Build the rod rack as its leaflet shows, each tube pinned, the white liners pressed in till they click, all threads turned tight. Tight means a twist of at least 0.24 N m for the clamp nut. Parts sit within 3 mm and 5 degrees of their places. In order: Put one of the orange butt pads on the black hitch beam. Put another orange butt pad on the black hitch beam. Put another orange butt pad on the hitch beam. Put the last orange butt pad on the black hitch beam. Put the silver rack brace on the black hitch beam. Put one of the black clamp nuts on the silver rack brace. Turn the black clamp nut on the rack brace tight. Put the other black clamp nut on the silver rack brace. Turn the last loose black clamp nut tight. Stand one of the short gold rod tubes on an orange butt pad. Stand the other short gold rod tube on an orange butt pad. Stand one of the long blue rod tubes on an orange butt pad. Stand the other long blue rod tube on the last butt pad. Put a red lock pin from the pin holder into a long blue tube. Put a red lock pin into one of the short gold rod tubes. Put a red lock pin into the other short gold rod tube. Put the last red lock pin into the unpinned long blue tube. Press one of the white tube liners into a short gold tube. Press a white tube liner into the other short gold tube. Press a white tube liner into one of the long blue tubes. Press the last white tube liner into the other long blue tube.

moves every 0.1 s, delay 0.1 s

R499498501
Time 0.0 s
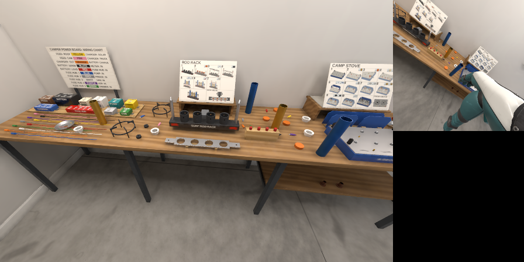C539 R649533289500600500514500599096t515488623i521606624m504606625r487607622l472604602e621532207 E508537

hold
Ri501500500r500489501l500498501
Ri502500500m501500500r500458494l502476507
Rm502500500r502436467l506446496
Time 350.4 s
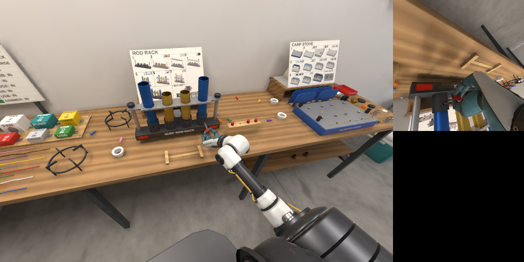C544 R518635390475501597445582485009t515534624i523556625m506559625r490540557l478541551e574626276 E472542

R499498500
R499499503
R498498505
R497498506
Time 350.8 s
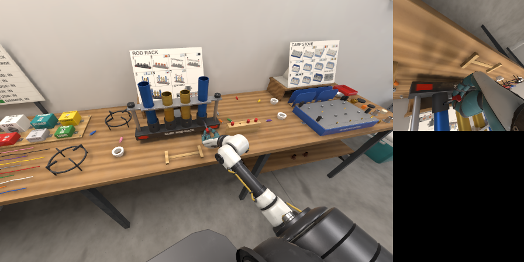C544 R518635391475501597445582485009t515534624i523556625m506559625r490540557l478541551e574626277 E472542

R497498506
R498499506
R498499505
R498498505
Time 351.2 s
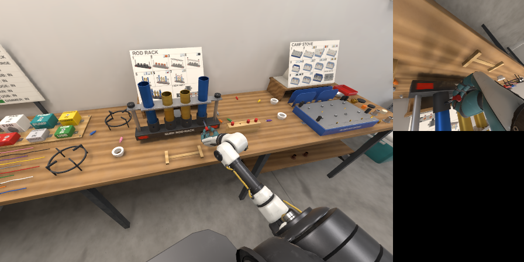C544 R517635393475501597445582485009t515534624i523556625m506559625r490540557l478541551e572627278 E472542

R498498505
R498498506
R498499505
R497498505
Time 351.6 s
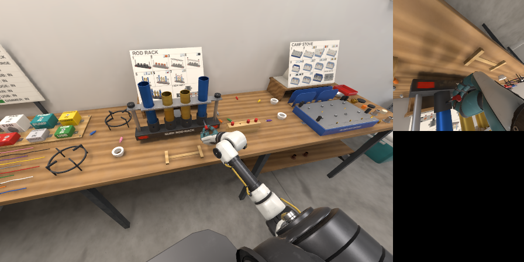C544 R517635395475501597445582485009t515534624i523556625m506559625r490540557l478541551e570627280 E472542

R498498505
R498498506
R498499506
R498498506
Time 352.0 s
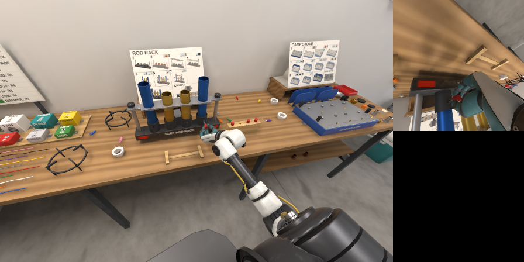C544 R516635398475501597445582485009t515534624i523556625m506559625r490540557l478541551e568627282 E472542

R498498505
R498498505
R498498505
R498498505
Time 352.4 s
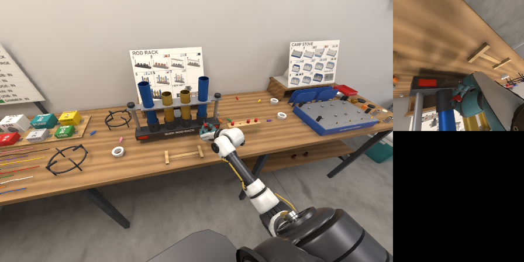C544 R516635400475501597445582485009t515534624i523556625m506559625r490540557l478541551e566627284 E472542

R498498505
R498498505
R498498506
R498499506
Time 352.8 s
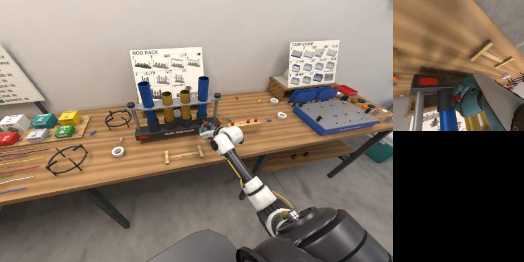C544 R515635403475501597445582485009t515534624i523556625m506559625r490540557l478541551e564627286 E472542

R497499505
R498498505
R498498505
R498498505
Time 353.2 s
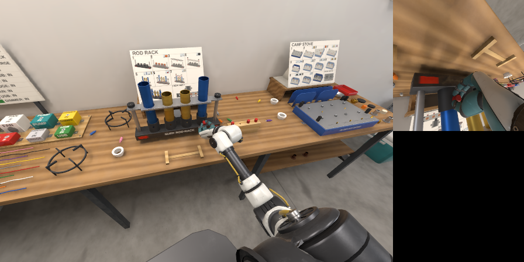C544 R514635405475501597445582485009t515534624i523556625m506559625r490540557l478541551e562627288 E472542

R498498505
R498498506
R498498506
R498498505
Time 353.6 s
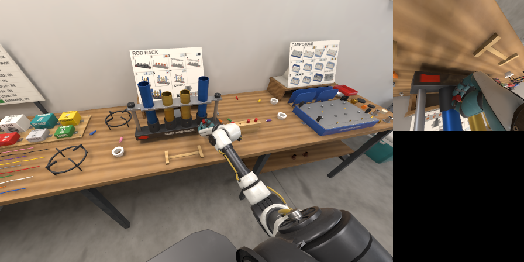C544 R514635407475501597445582485009t515534624i523556625m506559625r490540557l478541551e560626290 E472542

R498498504
R500498499
hold
hold
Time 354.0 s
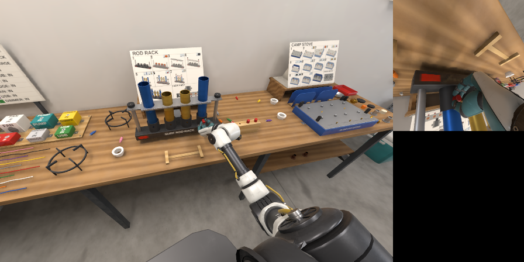C544 R514635408475501597445582485009t515534624i523556625m506559625r490540557l478541551e559626291 E472542

hold
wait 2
Rt500507498i499498499m500496498r500499501
Rt500501500i500499500m500499500r500499500
Rt500498500i500502500m500502500r500501500
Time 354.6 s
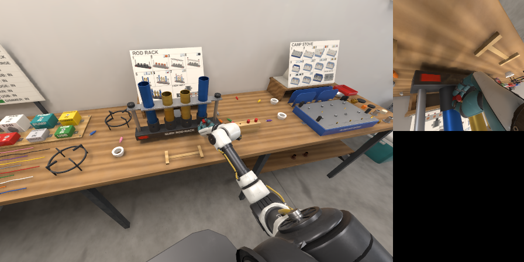C544 R514635408475501597445582485010t515534624i523556625m506560625r490539558l478541551e560626291 E472542

Rt500496500i500504500m500504500r500501500
Rt500491500i501512500m500510500r500500501l500499501
Rt500489500i500515500m500512499r500500504l500499503
Rt500493501i500511501m500508500r500499504l500499503
